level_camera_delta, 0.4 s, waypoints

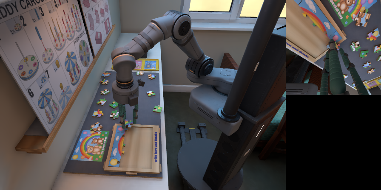R -64 581 559, 0 100 0, -100 0 -1, 46. Base. Camera 633, 0 61 79, 100 -1 0

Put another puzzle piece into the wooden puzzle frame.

R506505444499473500491 B500500500
